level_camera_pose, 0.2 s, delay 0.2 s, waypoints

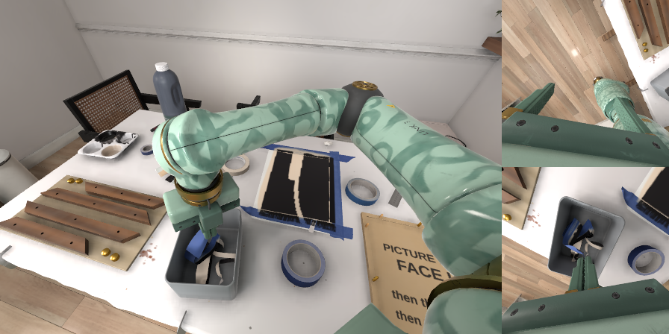R -81 366 201, -4 100 -2, 88 4 48, 1. L -510 180 -49, 0 100 0, 88 0 48, 110. Base. Head -29 44. Camera 1271, 0 69 72, 100 0 0
R480591300496600498588504548001 L372545238500600500588500548110 B500500500 E500500

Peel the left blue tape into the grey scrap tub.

R477607300500600499588500548035
